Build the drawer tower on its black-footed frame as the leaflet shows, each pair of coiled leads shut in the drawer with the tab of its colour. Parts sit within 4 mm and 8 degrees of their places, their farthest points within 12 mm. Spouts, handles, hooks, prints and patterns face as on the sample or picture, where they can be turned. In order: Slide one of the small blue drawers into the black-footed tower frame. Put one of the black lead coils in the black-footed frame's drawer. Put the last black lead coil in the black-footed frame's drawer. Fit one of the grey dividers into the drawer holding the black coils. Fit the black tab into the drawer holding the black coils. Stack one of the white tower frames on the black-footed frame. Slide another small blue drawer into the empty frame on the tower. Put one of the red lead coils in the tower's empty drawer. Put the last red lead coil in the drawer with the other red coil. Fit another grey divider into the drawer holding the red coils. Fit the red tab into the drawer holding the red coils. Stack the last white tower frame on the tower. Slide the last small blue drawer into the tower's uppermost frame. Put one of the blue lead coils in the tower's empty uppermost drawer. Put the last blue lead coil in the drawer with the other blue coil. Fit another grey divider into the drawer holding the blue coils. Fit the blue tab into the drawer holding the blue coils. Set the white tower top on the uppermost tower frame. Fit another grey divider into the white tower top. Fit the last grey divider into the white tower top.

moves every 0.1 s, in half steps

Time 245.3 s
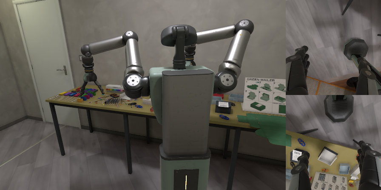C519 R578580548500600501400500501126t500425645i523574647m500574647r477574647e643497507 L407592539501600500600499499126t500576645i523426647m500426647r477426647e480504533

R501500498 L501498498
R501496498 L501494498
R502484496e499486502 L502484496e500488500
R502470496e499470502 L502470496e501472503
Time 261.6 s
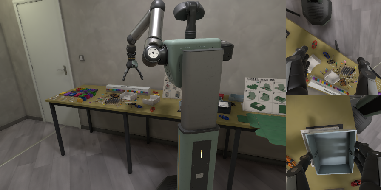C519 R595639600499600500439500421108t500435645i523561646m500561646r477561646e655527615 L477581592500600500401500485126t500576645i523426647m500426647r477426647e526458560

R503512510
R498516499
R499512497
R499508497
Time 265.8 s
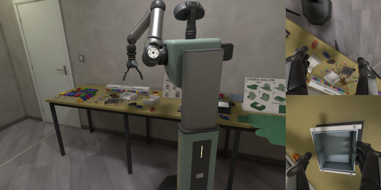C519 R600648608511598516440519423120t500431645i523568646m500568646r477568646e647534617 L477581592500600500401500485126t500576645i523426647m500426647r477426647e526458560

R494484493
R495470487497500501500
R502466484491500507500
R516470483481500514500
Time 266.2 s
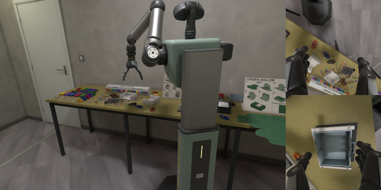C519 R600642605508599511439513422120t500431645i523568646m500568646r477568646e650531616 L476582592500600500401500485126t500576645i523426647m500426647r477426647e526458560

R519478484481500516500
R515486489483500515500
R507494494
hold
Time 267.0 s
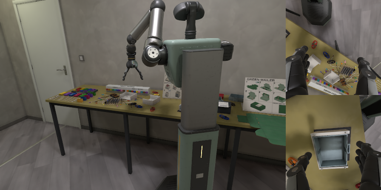C519 R602640603500600501439501421120t500431645i523568646m500568646r477568646e664529611 L476581592500600500401500485126t500576645i523426647m500426647r477426647e526458560

hold
hold
R516494502500504500500t500504500i500495500m500495500r500495500
R538486507500510500500t500507500i500492500m500492500r500492500e541486480
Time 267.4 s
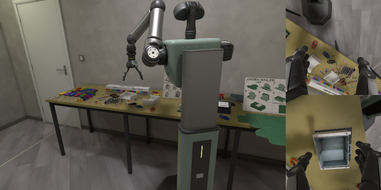C519 R605639604500600501437501422115t500433645i523565646m500565646r477566646e666529610 L476582592500600500401500485126t500576645i523426647m500426647r477426647e526458560

R566480514500516500500t500510500i500490500m500489500r500489500e572488461
R585474520500522500500t500510500i500489500m500489500r500489500e599500439
R597472522500524500500i500489500m500489500r500489500e601496427
R600472524500526500500t500506500i500489500m500489500r500489500
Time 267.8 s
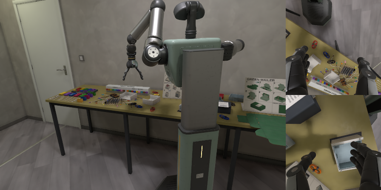C519 R624634608499600501425500433091t500443645i523552646m500552646r477552646e685527598 L477581592500600500401500485126t500576645i523426647m500426647r477426647e526457560

R600476526498526499500t500506499i500489500m500489500r500489500
R600480526499526497500t500507499i500488500m500489500r500489500
R600484526501526498500t500508500i500494501m500489501r500489501
R602488527501526498500t500509500i500495500m500495500r500495500
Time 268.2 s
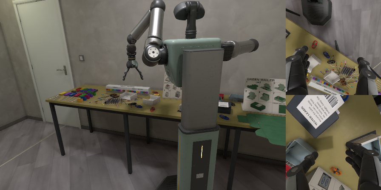C519 R646630614499600501414500450071t500450645i523541647m500539647r477539647e700527580 L477581592500600500401500485126t500576645i523426647m500426647r477426647e526457560

R604494525501526498500t500510500i500495500m500496500r500496500
R602500525501524498500t500510500i500496500m500498500r500498500
R602508525500524500500t500502500m500496500r500496500
R600514526500526500500t500510499i500493499m500493499r500492499
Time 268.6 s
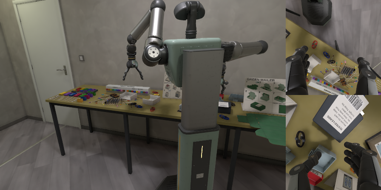C519 R669631620499600500406499467060t500458645i523537647m500536647r477536647e708529567 L477581592500600500401500485126t500576645i523426647m500426647r477426647e526457560

R600524526501526498500t500502500i500499500m500499500r500499500
R596532524501526498500t500504500i500499500m500499500r500499500
R593540521501526498500t500500501i500503501m500503501r500504501
R590544522501526498500i500502500
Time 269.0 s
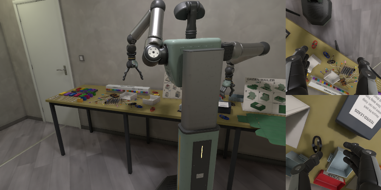C519 R690639625499600500401499486055t500462645i523535647m500535647r477535647e709531563 L477581592500600500401500485126t500576645i523426647m500426647r477426647e526458560

R589544521501524498500m500502500r500502500
R583542519501524498500
R563534515501518498500
R544522509501512498500
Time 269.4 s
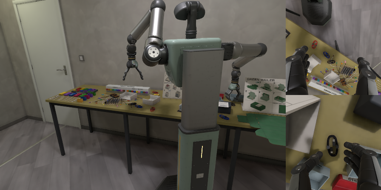C519 R706648630500600500400500501057t500462645i523536646m500536647r477536647e708534567 L477581592500600500401500485126t500576645i523426647m500426647r477426647e526457560

R522510505
R504500500
hold
hold
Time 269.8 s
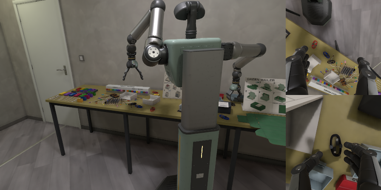C519 R708649630500600500400500502057t500462645i523536646m500536647r477536647e707534568 L477581592500600500401500485126t500576645i523426647m500426647r477426647e526457560

R499498497500502500500
hold
hold
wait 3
R496496498
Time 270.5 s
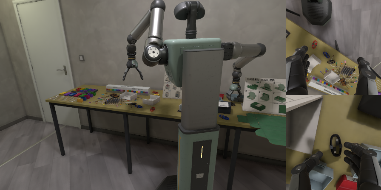C519 R708649630500600500400500503057t500462645i523536646m500536647r477536647e707534569 L477581592500600500401500485126t500576645i523426647m500426647r477426647e526457560

R496494498
hold
hold
hold
R493512497500498500500
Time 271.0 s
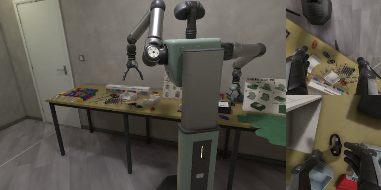C519 R707649630500600500400500503057t500462645i523536646m500536647r477536647e707534568 L477581592500600500401500485126t500576645i523426647m500426647r477426647e526457560

R488524497500496500500
R488532497500496500500
R490534498502496501500
R493530497
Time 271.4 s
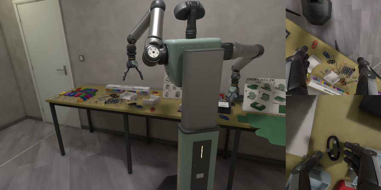C519 R705656630499600500400499500057t500462645i523536646m500536647r477536647e705536571 L477581592500600500401500485126t500576645i523426647m500426647r477426647e526457560

R496522498
hold
R499500497
hold
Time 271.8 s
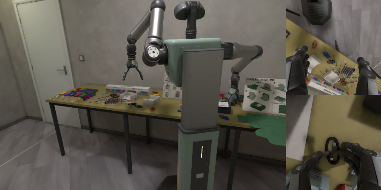C519 R705659630499600500400499500057t500462645i523536646m500536647r477536647e705538573 L477581592500600500401500485126t500576645i523426647m500426647r477426647e526457560

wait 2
Rt500504499i500497500m500497500r500497500
Rt500507499i500493500m500493500r500493500
Rt500510500i500490500m500490500r500490500
Rt500504500i500499500m500498500r500498500
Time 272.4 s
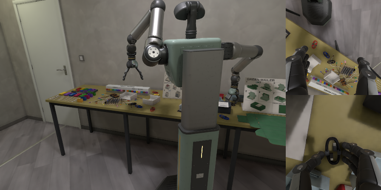C519 R705659630499600500400499500044t500468645i523529647m500530647r477529647e705538573 L477581592500600500401500485126t500576645i523426647m500426647r477426647e526457560

Rt500513497i500494499m500494499r500494499
Rt500522493i500490497m500489497r500490497
R498490499t500526491i500486497m500484496r500486497
R498474499t500522492i500489497r500488497
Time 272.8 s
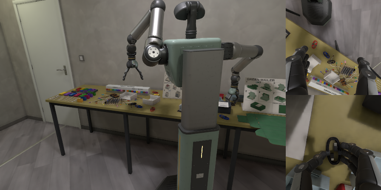C519 R705658630499600500400499500039t500473644i523527646m500530646r477527646e705537572 L477581592500600500401500485126t500576645i523426647m500426647r477426647e526457560

R498452499t500522492i500488497m500483496r500487497
R499430497t500521493i500489498m500484496r500488497
R499416497t500520494i500490498m500485497r500489498
R498412499t500519494m500486497r500490498
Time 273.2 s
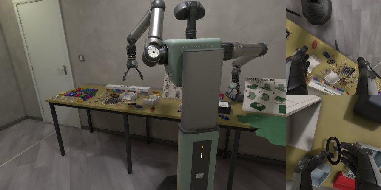C519 R705643630499600501400499500039t500472644i523527646m500529647r477527646e708534566 L477581592500600500401500485126t500576645i523426647m500426647r477426647e526457560

R498422499t500518494i500491498r500491498
R499444497t500517495i500492499m500487497
R499468497m500488497r500492498
Rt500516495
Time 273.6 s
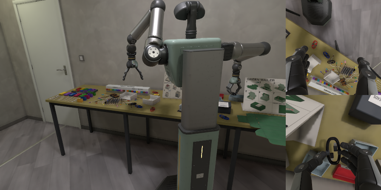C519 R705632630499600501400499500039t500472644i523527646m500529647r477527646e710532562 L477581592500600500401500485126t500576645i523426647m500426647r477426647e526458560

Ri500493498
R497498497r500493498
Rt500515495m500489497
Rt500515496 B500502499
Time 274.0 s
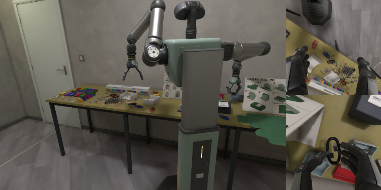C519 R705632630499600500400499500040t500472644i523527646m500529646r477527646e710531562 L477581592500600500401500485126t500576645i523426647m500426647r477426647e526458560

B502507498
B504515496
B505524494
B506532492
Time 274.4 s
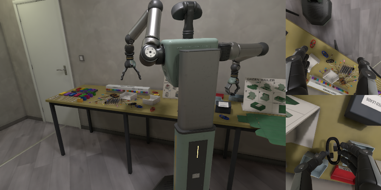C519 R700633629499600500400499502040t500471645i523526646m500529646r477526646e704531561 L471581594500600500401500486126t500576645i523426647m500426647r477426647e520458562

B509539490
R497494497501500498500 B511545487
B511550486
B512555485
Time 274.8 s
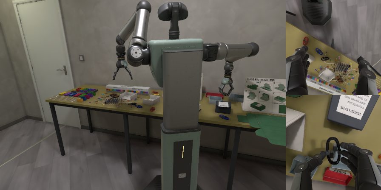C519 R683632625500600501400500505040t500471645i523526646m500529646r477526646e687531558 L453581599500600500400500490126t500576645i523426647m500426647r477426647e503458565

B514560483
B515564482
B515566482
R496498498 B516569481
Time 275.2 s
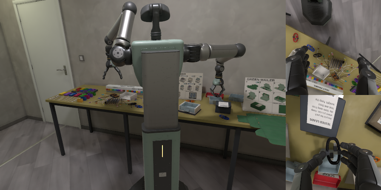C519 R661632621500600501401500511040t500471645i523526646m500529646r477526646e661531554 L429581608500600500400500496126t500576645i523426647m500426647r477426647e478458571

B516569481
B516570481
B516568481
B515565482
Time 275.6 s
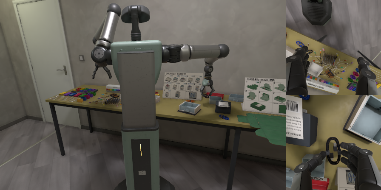C519 R636632619500600501401500517040t500471645i523526646m500529646r477526646e633531551 L405581619500600500400500501126t500576645i523426647m500426647r477426647e452458579

B514563483
B513559484
B513555485
B511548487
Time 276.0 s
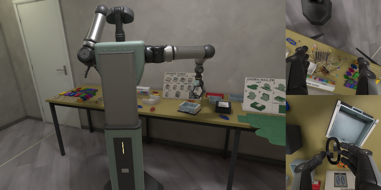C519 R616632618500600501402500521040t500471645i523526646m500529646r477526646e609531550 L385581629500600500400500506126t500576645i523426647m500426647r477426647e429457587

B509542488
B508536490
B507528492
B504520495
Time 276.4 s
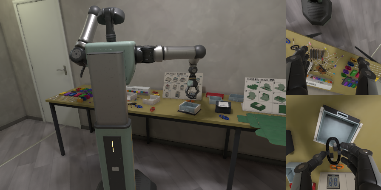C519 R604632618500600501403500524040t500471645i523526646m500529646r477526646e594531550 L373582635500600500400500509126t500576645i523426647m500426647r477426647e415457592

B502512497
hold
hold
hold
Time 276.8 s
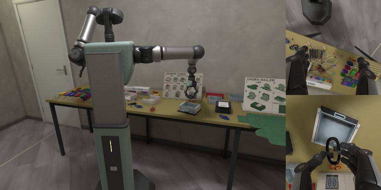C519 R603632618500600501403500524040t500471645i523526646m500529646r477526646e591531550 L372581636500600500400500509126t500576645i523426647m500426647r477426647e413457593

hold
R496496500
hold
hold
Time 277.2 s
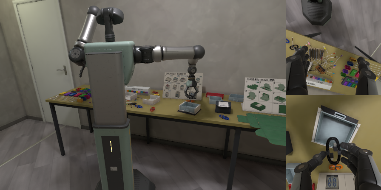C519 R603632618500600501403500524040t500471645i523526646m500529646r477526646e591531551 L372581636500600500400500509126t500576645i523426647m500426647r477426647e412458593

hold
hold
R497502492500504500500
R490506487500510500500
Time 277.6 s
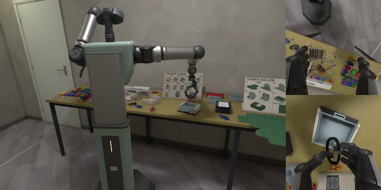C519 R603633617500600501404500526040t500471645i523526646m500529646r477526646e591532550 L373581636500600500400500509126t500576645i523426647m500426647r477426647e413457593

R485512479500518500500
R482516469502524501500
R480520464502528501500
R480522464500530500500
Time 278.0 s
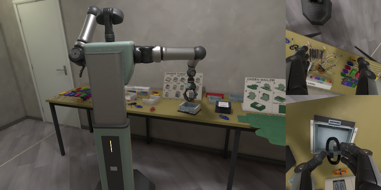C519 R599637611500600501410499544040t500471645i523526646m500529646r477526646e592533545 L372581636500600500400500509126t500576645i523426647m500426647r477426647e412457593

R480522466500530500500
R482520469502528501500
R486514477502520501500
R490508483500514500500
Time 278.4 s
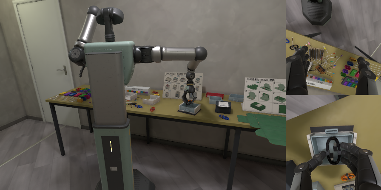C519 R596642606500600502419499559040t500471645i523526646m500529646r477526646e592533540 L372581636500600500400500509126t500576645i523426647m500426647r477426647e412458593

R493502491
hold
R498498499
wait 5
R504504506501500498500
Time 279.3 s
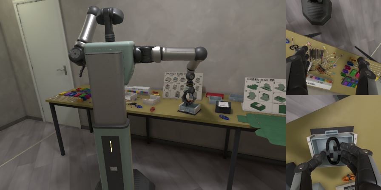C519 R596642605500600501420499561040t500471645i523526646m500529646r477526646e592533540 L372581636500600500400500509126t500576645i523426647m500426647r477426647e412458593

R511514515499500497500
R512530518
R510540513498498499500
R504540506
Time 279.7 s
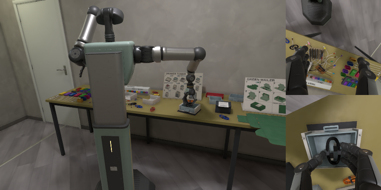C519 R599649608500600500420500560040t500471645i523526646m500529646r477526646e591534547 L372581636500600500400500509126t500576645i523426647m500426647r477426647e412458593

R499536502
R497526497
R500516496
R499506497
